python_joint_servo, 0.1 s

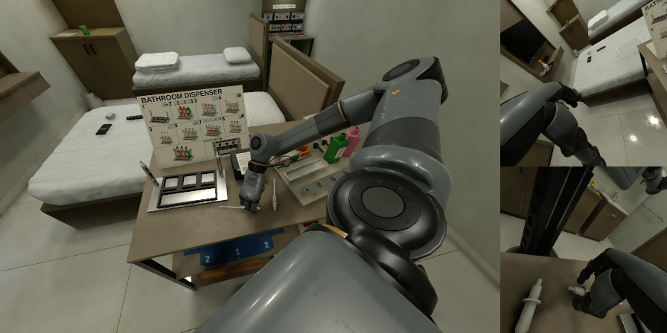R joints 81 93 -119 113 -42 55 63, 336 -242 27, -5 2 -100, -46 89 4, 11, tips 17 27 124, 25 66 125, 6 44 75, -13 40 66. L joints 2 84 36 125 86 -94 32, 461 394 364, 0 0 -100, -100 0 0, 96, tips 17 13 122, 29 -106 123, 6 -107 125, -18 -107 121. Torso joints 610. Base. Head -38 48. Camera 113 -48 564, 53 -41 -74, -62 -79 0
right.servo_j([1.406, 1.630, -2.083, 1.979, -0.734, 0.966, 1.093])
right.gripper.move(0.011)
right.move_thumb(0.017, 0.027, 0.124)
right.move_index(0.025, 0.066, 0.125)
right.move_middle(0.006, 0.044, 0.075)
right.move_ring(-0.013, 0.040, 0.066)
left.servo_j([0.041, 1.458, 0.620, 2.182, 1.495, -1.636, 0.553])
left.gripper.move(0.096)
left.move_thumb(0.017, 0.013, 0.122)
left.move_index(0.029, -0.106, 0.123)
left.move_middle(0.006, -0.107, 0.125)
left.move_ring(-0.018, -0.107, 0.121)
torso.move(0.610)
base.move(0.000, 0.000, 0.000)
head.move(-0.662, 0.837)

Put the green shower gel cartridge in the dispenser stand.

right.servo_j([1.422, 1.648, -2.074, 1.991, -0.740, 0.989, 1.110])
right.move_index(0.025, 0.065, 0.125)
right.move_middle(0.006, 0.044, 0.074)
left.servo_j([0.042, 1.459, 0.619, 2.182, 1.495, -1.636, 0.553])
